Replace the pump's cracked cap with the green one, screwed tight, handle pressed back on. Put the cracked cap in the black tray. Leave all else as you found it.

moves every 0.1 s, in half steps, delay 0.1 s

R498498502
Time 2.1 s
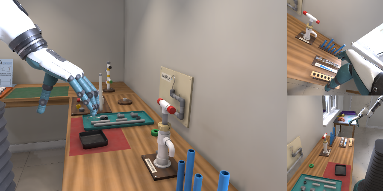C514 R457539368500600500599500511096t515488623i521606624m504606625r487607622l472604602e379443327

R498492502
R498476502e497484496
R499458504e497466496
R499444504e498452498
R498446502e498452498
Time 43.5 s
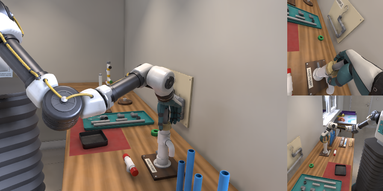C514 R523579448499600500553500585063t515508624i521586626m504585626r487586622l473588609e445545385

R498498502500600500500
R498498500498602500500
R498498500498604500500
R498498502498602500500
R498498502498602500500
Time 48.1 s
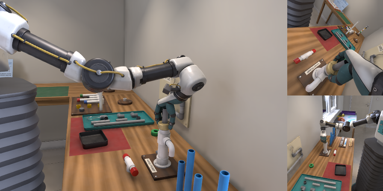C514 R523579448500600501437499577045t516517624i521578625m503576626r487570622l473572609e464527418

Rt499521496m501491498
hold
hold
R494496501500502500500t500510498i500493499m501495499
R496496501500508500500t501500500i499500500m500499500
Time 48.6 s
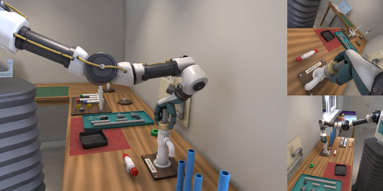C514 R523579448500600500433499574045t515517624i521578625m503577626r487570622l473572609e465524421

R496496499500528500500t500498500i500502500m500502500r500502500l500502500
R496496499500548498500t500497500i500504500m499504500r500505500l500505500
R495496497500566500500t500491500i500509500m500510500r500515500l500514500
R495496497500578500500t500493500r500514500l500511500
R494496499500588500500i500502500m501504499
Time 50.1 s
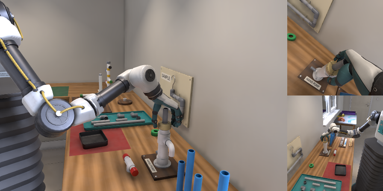C514 R523579448500600501596500529063t515508624i521586626m504586625r487586622l473586610e437556395

R498498502498602502500
R498498502496602503500
R496498503496602503500
R496498501498604502500
R496498501498604502500
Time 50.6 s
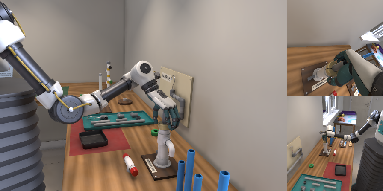C514 R523579448500600501581501442063t515508624i521586626m504586625r487586622l473586610e436557424

R496496501498596502500
R496494501498584500500
R496496501498566500500
R496496501498548500500
R496496501500530500500
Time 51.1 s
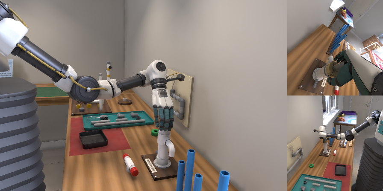C514 R523579448500600500514500401063t515508624i521586626m504586625r487586622l473586610e446543440

R496496501500514500500
hold
hold
R496494501502498500500t500504500i500497500m500497500r500497500l499501499
R496494501502492500500t500512500i500489500m500488500r500488500l499492499
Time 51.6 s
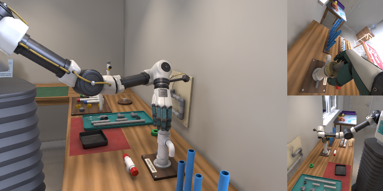C514 R523579448500600500501500400063t515508624i521586626m504586625r487586622l473586610e449539442

R496494499500472500500t500512500i500488500m500488500r500488500l499493499
R496496499500450500500t500511500i500488500m500489500r500489500l500494498
R496496499500428500500t500504499i500499499m500502499r500499500l500498499
R498496500500412498500t499513498i499496499m500501499
R498496500500402498500t500522496i499492498m500498499
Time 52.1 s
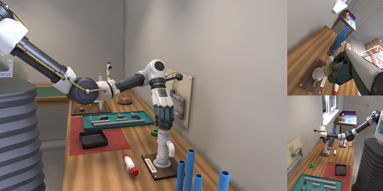C514 R523579448499600501533501406048t516514625i521577626m504576626r487572622l473577609e443547437

R498494498500400498500i500490498
R498494498500400498500t500522496i500486498m500492499r500497500l500497500
R500494498502398500500
R500494498502398500500
R498492498502398498500t500522495
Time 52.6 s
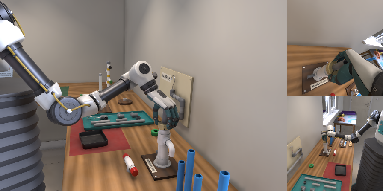C514 R523579448499600500594501467046t516517625i521578625m503577625r487572622l473575609e435559416

R498492500502398498500
R498492500500396500500
R498492500502398500500
R498492500502400500500
R498492500502402500500
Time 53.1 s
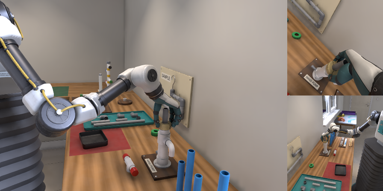C514 R523579448500600499583500555046t516517624i521578626m503577625r487572622l473574609e440552389

R498492500502404502500
R498490500502406502500
R498490500502408500500
R498490500502406500500
R498490500500406498500
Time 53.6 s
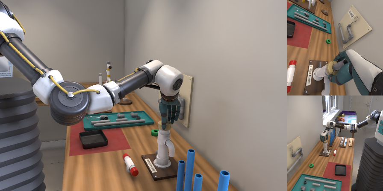C514 R523579448500600500512500599046t515517624i521579626m503578626r487572622l473574609e451541389

R498490500500410498500t500521496m501492498
R496490501500420500500
R496490501500436500500
R496490501500454498500
R494490501500472498500
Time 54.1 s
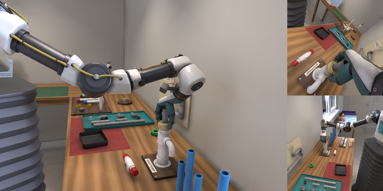C514 R523579448499600501442499582046t515517625i521578626m504577626r487572622l473574609e462530414

hold
hold
hold
R494494499t500511498i500493499m500496499
R496496499500508500500t500499500i500499500m500499500
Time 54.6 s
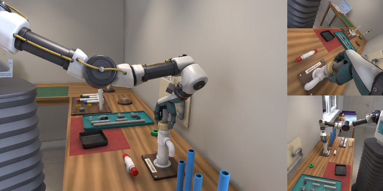C514 R523579448500600501433499574046t515517625i521578626m504577626r487572622l473574609e464525420

R496498499500528500500t500498500i500502500m500502500r500502500l500502500
R496498499500550500500t500497500i500504500m500505500r500505500l500505500
R495498497500568500500t500492500i500509500m500509500r500514500l500513500
R495498497500582500500i500507500m500506500l501509500
R496498499500588500500t500496500i500503500l501505500
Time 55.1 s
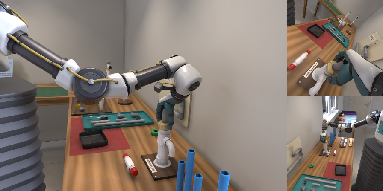C514 R523579448500600500466500594060t515509625i522585626m504584626r487582622l472584609e459534407

R496498501500592500500l500502500
R496496503502594500500t500501500
R494496503502594500500i500499500l499502500
R496496501502592500500l500501500
R496498503500584502500
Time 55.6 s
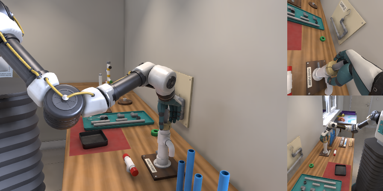C514 R523578448500600500546500589063t515508625i521586626m504585626r487586622l472588609e447543385

R498498502500572502500
R498498500500552500500
R498500500500536500500
R498498500500518500500
hold
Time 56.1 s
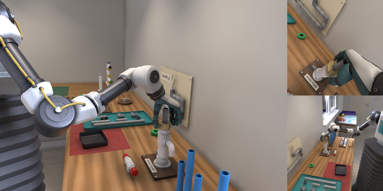C514 R522579448500600501584499554063t515508625i521586626m504585626r487586622l473588609e440551388

hold
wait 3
R498498502
hold
R498498502
hold
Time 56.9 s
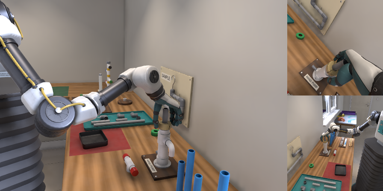C514 R523579448500600501584500554063t515508625i521586626m504585626r487586622l473588609e440552388

hold
hold
R498496500498498500500t500511500i500489500m500488500r500488500l500488500
R498494500498492500500
R498494502498474500500t500510500i500489500m500488500r500488500l500490500
R498496500498452500500t500501499i499498499m500498499r500495500l500496500
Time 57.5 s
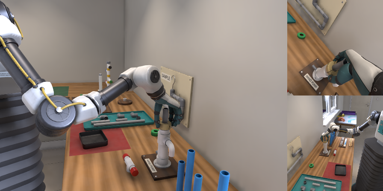C514 R523579448500600500582500558048t515515625i522578626m504577626r487575622l473577609e440552389

R498496498500430500500t500510498i499495498m501498498
R496494499500416500500t501520496i499491498m501496498
R498492500502410500500t501521496i500489498m500494498
R498492500502406500500t501521496i500486498m500491498r500498500l500498500
R498494500500404500500
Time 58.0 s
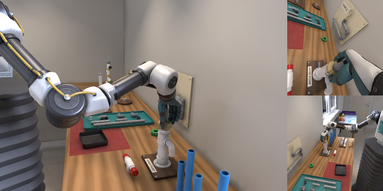C514 R523578448500600499527501596046t515517624i521578625m504577625r487572622l473574609e448543386

R498494502500402500500
R498494502500406500500i499486498
R496492501500418500500
R496492501500432500500
R496494501500450500500
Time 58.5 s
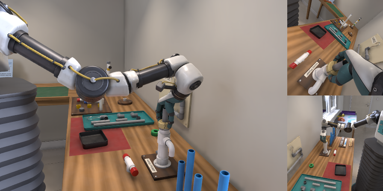C514 R523578448500600500449500586045t515517624i522578625m504577625r487570622l473572609e460533409

R496494501498468498500
R496496499498484498500
R496496499
hold
hold
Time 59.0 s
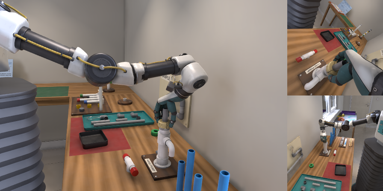C514 R523578448500600500433500574045t515517624i522578625m504576625r487570622l473572609e465524420

hold
hold
R494496499
R493496497
hold
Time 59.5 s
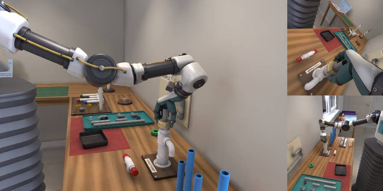C514 R523578448500600499433500574045t515517624i522578625m504576625r487570622l473572609e464525420

hold
R496486499500514500500
R496474499500530500500
R495458497500544498500
R494444499502550498500
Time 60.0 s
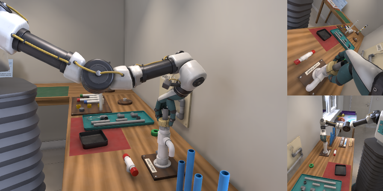C514 R523575448500600499444501583045t515517624i522578625m503576625r487570622l473572609e463528415

R494426499502546500500
R492416501500534502500
R478422503500526500500
R456444507500520500500
R433486510502514500500
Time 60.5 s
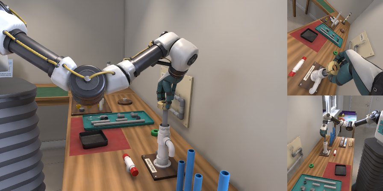C514 R520557448501600499474501597045t515517624i522578625m503576625r487570622l473572609e460532398

R415522513
R407546512500502502500
R407554514500502502500
R407560516
R411562516
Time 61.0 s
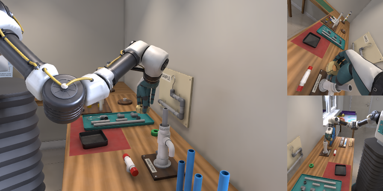C514 R498566451500600499479501598045t515517624i522578625m503576625r487570622l473572609e450536378

R411564516
R413564513
R413568513
R415568515
R425566513
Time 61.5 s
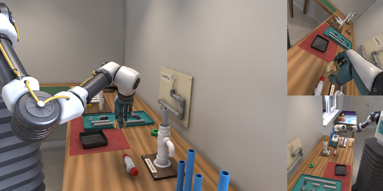C514 R476584455500600500479500598045t515517624i522578625m503576625r487570622l473572609e437545370

R437562512
R457552509
R477538506
R492518503
hold
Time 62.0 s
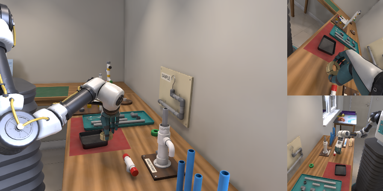C514 R464597457500600500479500598045t515517624i522578625m503576625r487570622l473572609e420558375

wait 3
R498498502
hold
R501500504
hold
hold
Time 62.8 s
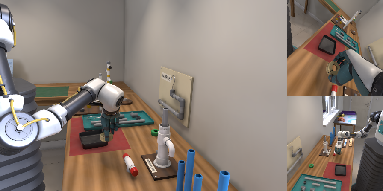C514 R464598457500600500479500598045t515517624i522578625m503576625r487570622l473572609e419559375

R500498502
hold
B501501504
B504505517
B508512534
B512517550
B514521559
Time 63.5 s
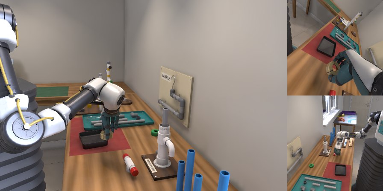C514 R463598464500600500475500597045t515517624i522578625m503576625r487570622l473572609e422559382

B514521562
B512519554
B509514541
R501496492502500500500 B505508523
R499496492
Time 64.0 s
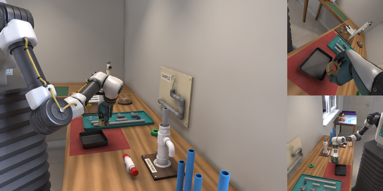C514 R453598498500600499456501590045t515517624i522578625m503576625r487570622l473572609e430559407

hold
hold
hold
hold
hold
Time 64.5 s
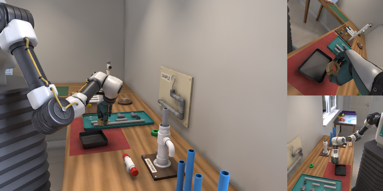C514 R453598498500600500455500589045t515517624i522578625m503576625r487570622l473572609e431558408

hold
Rt502521496
hold
hold
R486506500500504500500
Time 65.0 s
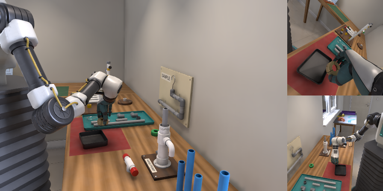C514 R453598499500600500455500589045t515517624i522578625m503576625r487570622l473572609e431558408

R470514501500508500500
R451526497500512500500
R441538497500514500500
R443550495498514498500
R451556495498514498500
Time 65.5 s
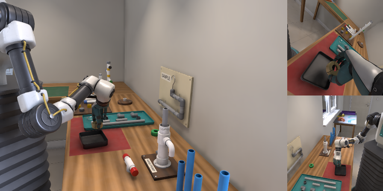C514 R444603498500600500462499593045t515517624i522578625m503576625r487570622l473572609e418564408

R471556498
R490548502500502500500
R500540502
R500532500
R498524502
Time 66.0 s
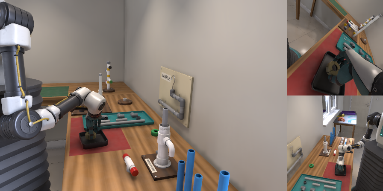C514 R438617497500600500468500595045t515517624i522578625m503576625r487570622l473572609e403568411

R498520502
R498510502
hold
hold
hold
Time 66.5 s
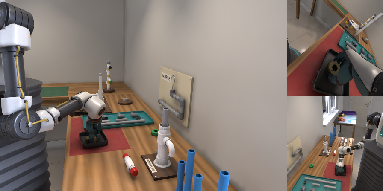C514 R438622497500600500468500595045t515517624i522578625m503576625r487570622l473572609e402569412

Rt501511498i499493499m501496499
Rt499500500i500499500m500499500
Rt500498500i500502500m500502500r500502500l500502500
R498496502t500497500i500504500m500504500r500505500l500505500
R498482502t500491500i500511500m500511500r500516500l500514500
R501462504t500488500i500512500m500512500r500517500l500517499
R513440506500504500500t500492500i500506500m500508500r500513499
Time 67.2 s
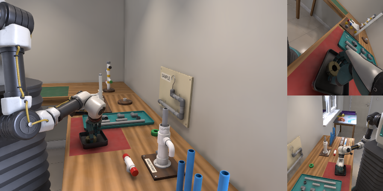C514 R438620497500600500468500595057t515511624i522583625m504582625r487577622l472579610e402569411

R530432512500510500500t500497500
R558444520500518500500
R579462528500524500500r500501500
R592476533500528500500
R598482536500530500500
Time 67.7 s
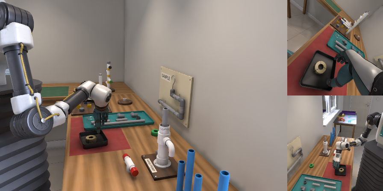C514 R449607500500600500479500598071t515503624i522590625m504590625r487590621l472592608e415566411

R600488533500530500500
R602492535500532498500
R604494535500532498500
R602496535500532498500
R602496533500532498500
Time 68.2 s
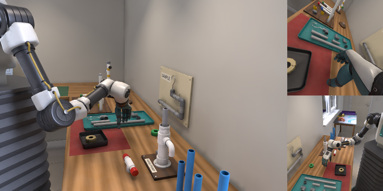C514 R476605509499600500507500600071t515503624i522590625m504590625r487590621l472592608e429563422

R598498534500532498500
R594500532500530498500
R590502531502528498500
R583506528500526498500
R577508525500524498500
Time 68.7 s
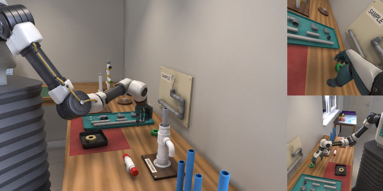C514 R502605517499600500534500594071t515503624i522590625m504590625r487590621l472592608e438559439

R566514524500520498500
R558520522500518498500
R543528516500514498500
R526532508500510498500
R509534505
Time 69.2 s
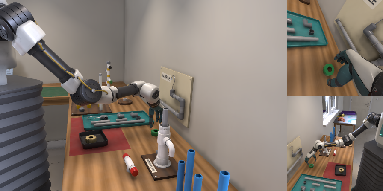C514 R520610523499600500550501586071t515503624i522590625m504590625r487590621l472592608e444551456

R500528500
R496516499
hold
hold
hold
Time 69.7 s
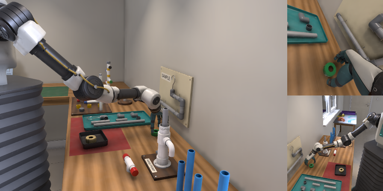C514 R521616524499600500552501585071t515503624i522590625m504590625r487590621l472592608e445549461

hold
hold
R495494497
hold
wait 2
R498508500t500506500i499495500m500495500r500495500l500495501
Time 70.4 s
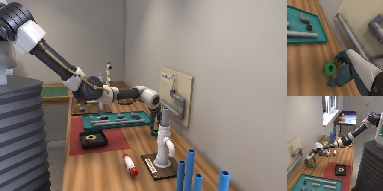C514 R521616523500600500552501585071t515503624i522590625m504590625r487590621l472592608e444549460

R496520501502500498500
R494524499t500505500i500495500m500495500r500495500l500495500
R494520499t500505500i500495500m500495500r500495500l500496500
R494510499t500505500i500495500m500495500r500495500l500496500
R496502501t500504500i500495500m500495500r500495500l500495500
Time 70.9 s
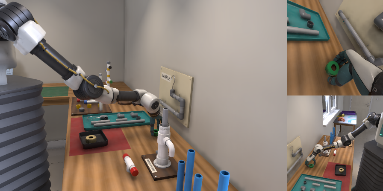C514 R521622524500600500552500585056t515511624i521582625m504583625r487583621l473584609e444548462

Rt500504500i500495500m500495500r500495500l500496500
Rt500504500i500495500m500495500r500495500l500496500
Rt500499500i500499500m500495500r500495500l500496500
Ri500501500m500495500r500495500l500496500
Rt500509499i500496499m500499499r500496500l500496500
